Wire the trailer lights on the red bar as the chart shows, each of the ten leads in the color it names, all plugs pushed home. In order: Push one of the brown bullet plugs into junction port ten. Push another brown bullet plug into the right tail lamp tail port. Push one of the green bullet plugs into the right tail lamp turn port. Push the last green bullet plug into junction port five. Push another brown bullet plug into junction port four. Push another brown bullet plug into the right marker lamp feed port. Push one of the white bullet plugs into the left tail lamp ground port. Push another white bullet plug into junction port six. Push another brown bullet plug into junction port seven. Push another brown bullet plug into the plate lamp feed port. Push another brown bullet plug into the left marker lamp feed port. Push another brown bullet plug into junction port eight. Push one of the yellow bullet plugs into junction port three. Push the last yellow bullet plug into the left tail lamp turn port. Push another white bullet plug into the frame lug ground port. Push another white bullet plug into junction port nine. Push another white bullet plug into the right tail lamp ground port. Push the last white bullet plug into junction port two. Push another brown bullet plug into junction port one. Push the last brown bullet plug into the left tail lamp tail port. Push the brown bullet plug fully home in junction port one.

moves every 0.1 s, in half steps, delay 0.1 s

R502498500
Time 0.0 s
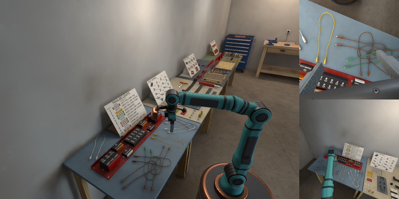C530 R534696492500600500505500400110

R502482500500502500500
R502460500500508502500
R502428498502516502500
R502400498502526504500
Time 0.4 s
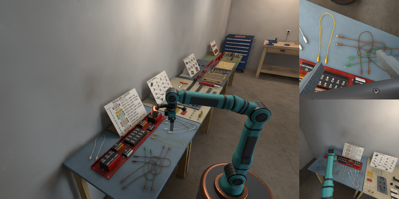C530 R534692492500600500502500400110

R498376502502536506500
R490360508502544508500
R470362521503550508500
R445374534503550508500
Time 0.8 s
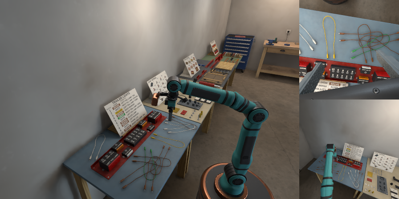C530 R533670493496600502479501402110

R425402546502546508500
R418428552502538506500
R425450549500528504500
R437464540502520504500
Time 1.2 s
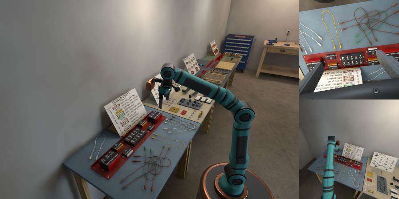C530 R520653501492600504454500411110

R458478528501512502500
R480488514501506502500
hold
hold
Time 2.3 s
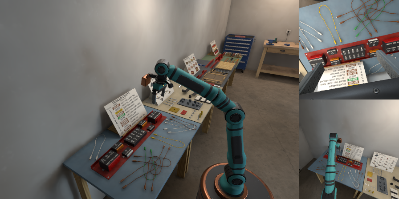C530 R513650505491599505448500415110

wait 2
E498502
E483511
E456529
E423551
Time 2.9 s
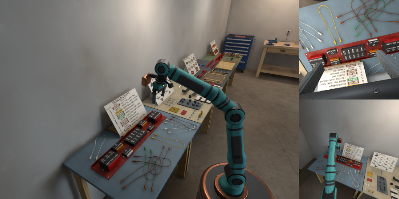C530 R513649505491599505448500415110

E391572
E366589
E350599
E344603
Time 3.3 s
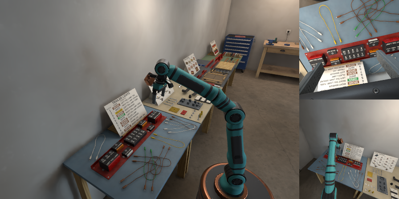C530 R513649505491599505448500415110

E350599
E367588
E394570
E429547
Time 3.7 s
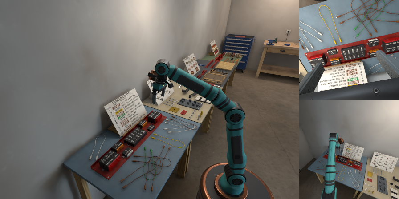C530 R513649505491599505448500415110

hold
hold
hold
hold
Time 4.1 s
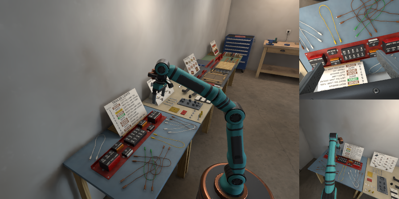C530 R513649505491599505448500415110

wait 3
R501516487497504501500
R500536472493508500500
R497562454488514500500
R494580442484520499500
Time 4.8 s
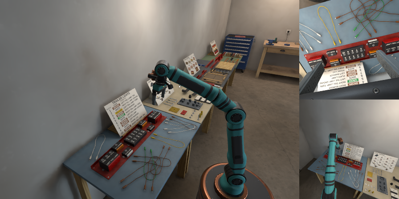C530 R513652503491600504446499416110

R493598431478526499500
R492610423471532498497
R491616417467536497500
R492618416465540495483
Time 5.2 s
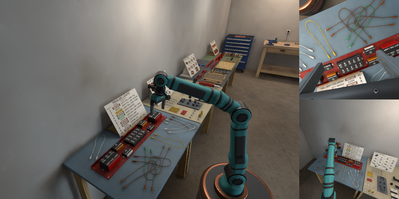C530 R511669492492599493434489426107

R492618416464542491500
R492618418461544489483
R491618416461542486500
R491618418460542483482
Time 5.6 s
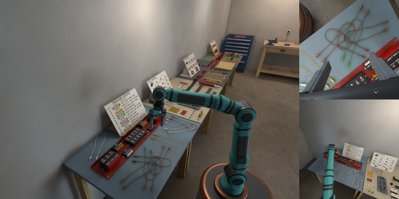C530 R509691477492596473417479448073

R491618417461540481500
R490616417462540480483
R491616415462538478500
R489612410465536477486
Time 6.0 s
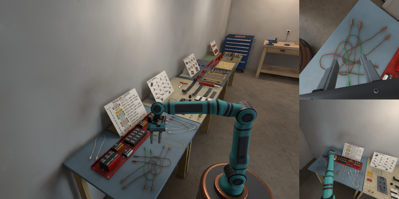C530 R507712462493588453405480476038

R489604406468530477500
R489592407472526479500
R489576414478520483500
R490560423482516486500
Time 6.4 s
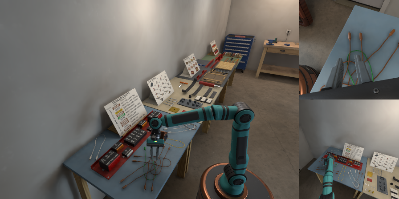C530 R505732446494578438400492498024

R491544435488512490500
R494530449491508493500
R497516469
hold
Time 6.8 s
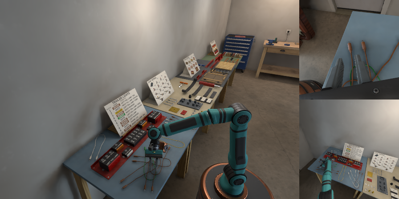C530 R503741434495573432400500507024

hold
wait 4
R501496502
hold
hold
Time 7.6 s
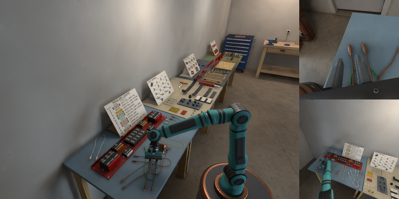C530 R503742432495572431400500508024

R503498501
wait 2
R500508489
R500522477
R499538460
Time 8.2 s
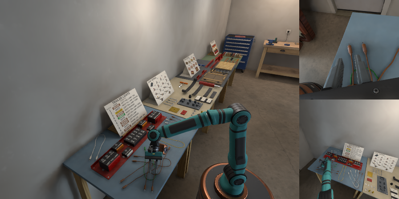C530 R503743431495572431400500508024

R498548452
R497554450
R498556452
R499550462
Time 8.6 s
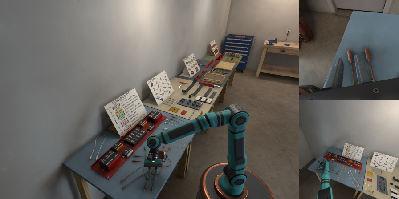C530 R502752423495572431400500508024

R500544468
R502532480
R500524487
hold
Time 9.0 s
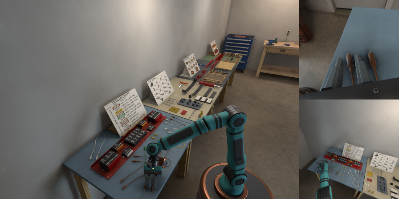C530 R502760418495572431400500508024

R501504497
hold
R503498501498500501476
hold
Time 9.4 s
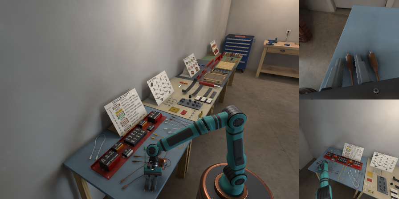C530 R502761417495572431400500508023

hold
hold
hold
hold
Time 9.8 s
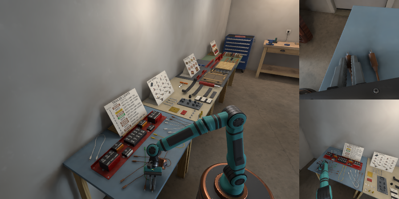C530 R502761417495572430400500508011

hold
hold
R501476504
R501450510503500501500
R502416523505500507500
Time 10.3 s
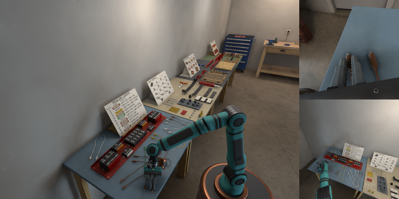C530 R501760417495572430400500508011

R501396538505500513500
R496382559507500519500
R490378579510500524500
R486382598514500527500
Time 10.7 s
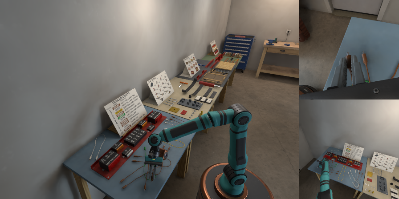C530 R501742425489574433401492508011

R484388610516500530500
R483396616518500533500
R482400621519500535500
R481402622522500536500
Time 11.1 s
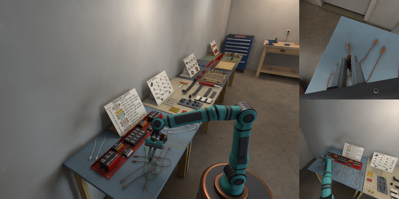C530 R498722444475576440404473505011

R480402621525500536500
R480398618527500537500
R482392610528500537500
R489378584529500537500
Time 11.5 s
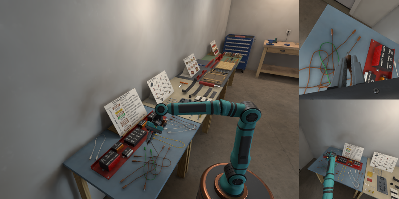C530 R494705466459577451412452499011

R493364553532502536500
R495352524533502536500
R497344508534502536500
R500340500537500533500
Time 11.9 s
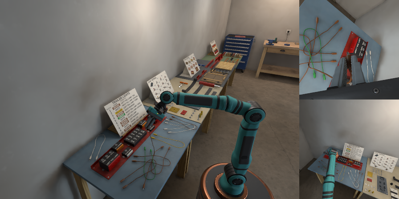C530 R493681475442574466424436488011

R501342498536502532500
R501342498537502530500
R500342500536502530500
R502340501538502528500
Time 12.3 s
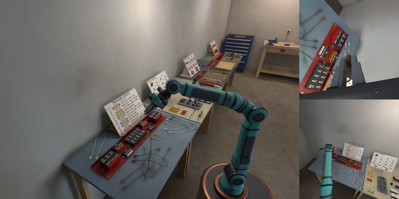C530 R492653475429568483437427473011

R502342500537504526500
R502342500536504524500
R500342500535504522500
R500342500534504520500
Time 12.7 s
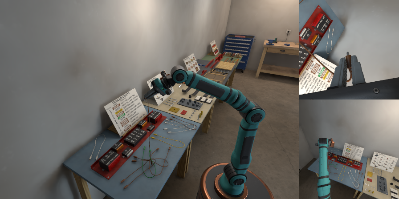C530 R492625476419559499447427457011

R500342500533504519500
R500346500529506518500
R500356500526506515500
R500372500522504512500
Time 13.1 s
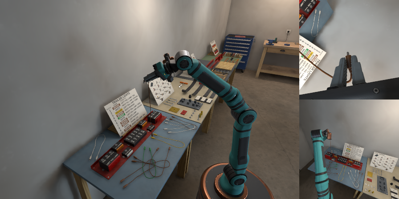C530 R492597476414549512453431444011

R498390500518502510500
R498414500514502507500
R500434500
R500462500504502504500
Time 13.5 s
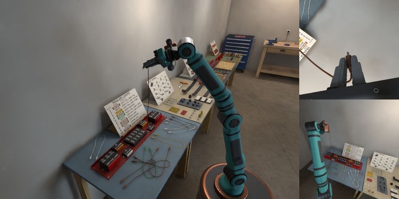C530 R492579476412543518456435438011

R500484500
hold
hold
hold
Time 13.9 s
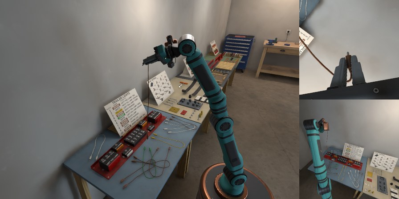C530 R493575476411542519456435438011

hold
hold
R504498502
hold
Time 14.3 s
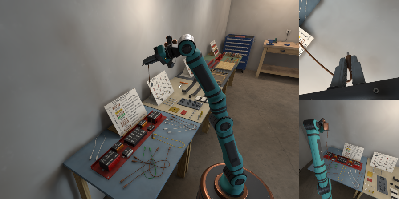C530 R492575475411542519456436438011

hold
hold
hold
hold
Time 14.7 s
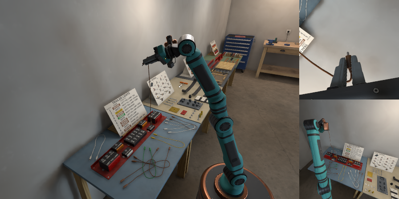C530 R492575476411542519456436438011

hold
hold
hold
hold
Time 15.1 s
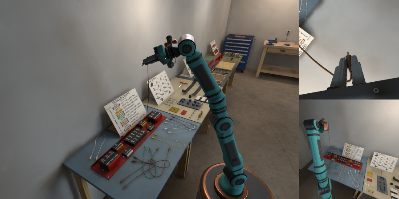C530 R492575476411542519456436438011

hold
hold
hold
hold
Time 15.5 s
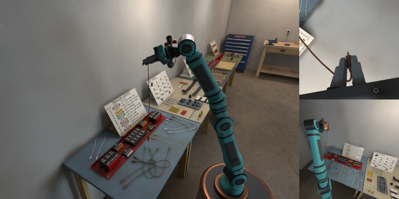C530 R492575476411542519456436438011

hold
hold
hold
hold
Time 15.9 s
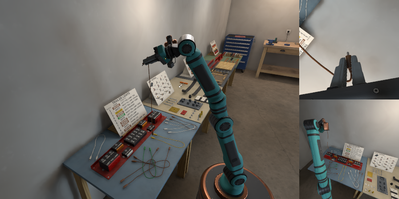C530 R492575476411542519456436438011

hold
hold
hold
hold
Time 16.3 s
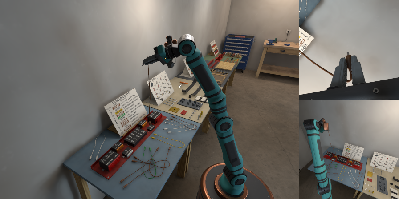C530 R492575476411542519456436438011

hold
hold
hold
hold
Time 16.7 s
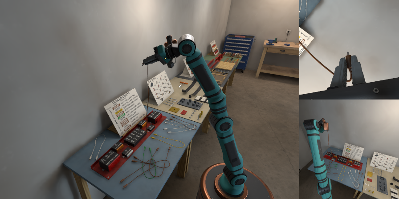C530 R492575476411542519456436438011

hold
hold
hold
hold
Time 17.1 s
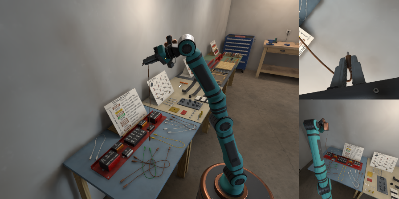C530 R492575476411542519456436438011

hold
hold
hold
hold
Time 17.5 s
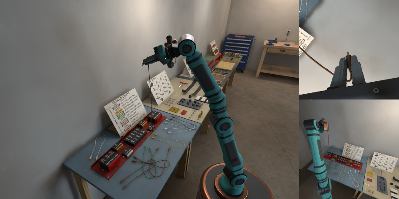C530 R492575476411542519456436438011

hold
hold
hold
hold
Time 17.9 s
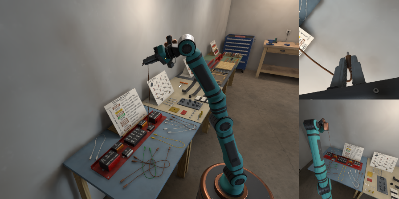C530 R492575476411542519456436438011

hold
hold
hold
hold
